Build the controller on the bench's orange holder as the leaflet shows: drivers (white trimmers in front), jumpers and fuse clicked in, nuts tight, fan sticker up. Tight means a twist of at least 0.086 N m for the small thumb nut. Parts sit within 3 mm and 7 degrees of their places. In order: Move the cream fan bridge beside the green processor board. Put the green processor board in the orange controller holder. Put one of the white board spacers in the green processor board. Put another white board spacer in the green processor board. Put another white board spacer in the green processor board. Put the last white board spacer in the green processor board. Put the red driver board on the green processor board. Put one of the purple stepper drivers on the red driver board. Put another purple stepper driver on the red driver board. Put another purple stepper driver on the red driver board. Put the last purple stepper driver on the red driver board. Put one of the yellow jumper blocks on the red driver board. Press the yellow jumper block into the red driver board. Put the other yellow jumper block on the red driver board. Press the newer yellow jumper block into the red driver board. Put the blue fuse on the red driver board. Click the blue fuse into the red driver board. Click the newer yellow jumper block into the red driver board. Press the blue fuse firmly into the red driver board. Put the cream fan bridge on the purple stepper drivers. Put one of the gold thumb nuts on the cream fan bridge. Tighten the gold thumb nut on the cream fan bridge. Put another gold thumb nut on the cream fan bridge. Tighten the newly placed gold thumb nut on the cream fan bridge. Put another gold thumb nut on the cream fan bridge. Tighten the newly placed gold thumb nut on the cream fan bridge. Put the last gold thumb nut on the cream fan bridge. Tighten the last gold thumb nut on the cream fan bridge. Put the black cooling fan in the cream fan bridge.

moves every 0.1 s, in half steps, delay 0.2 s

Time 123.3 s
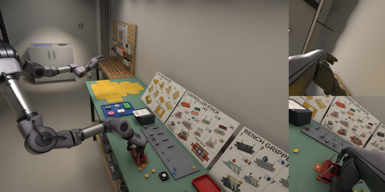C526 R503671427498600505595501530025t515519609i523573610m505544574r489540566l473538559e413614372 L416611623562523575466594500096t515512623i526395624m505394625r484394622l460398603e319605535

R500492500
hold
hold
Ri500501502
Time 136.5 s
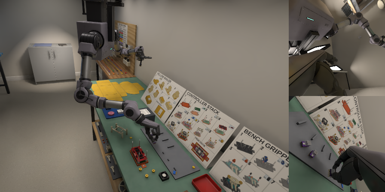C526 R527664439526587457596483524000t513535624i521555625m505544568r489540560l473538555e417622482 L510579596564482425575539554096t515512623i526395624m505394625r484394622l460398603e443601705

R442500422500506498500t507520493m500500497r500501498l500501498
R450502436500506498500
R464504456500504498500m500501498r500501498l500501498
R481508474
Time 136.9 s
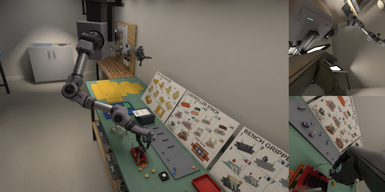C526 R514664421525586457596482520000t513535624i521555625m505544565r488541557l473539553e406610468 L510579596564482425575539554096t515512623i526395624m505394625r484394622l460398603e443601705

R493514489500502500500
R500514498
hold
hold
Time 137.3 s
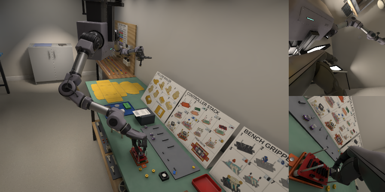C526 R510666417525586457597481518000t513535624i521555625m505545563r488542556l472540551e404606465 L510579596564482425575539554096t515512623i526395624m505394625r484394622l460398603e443601705

hold
R502502502495502507500
R504502503490506513500
R507502505488506516500
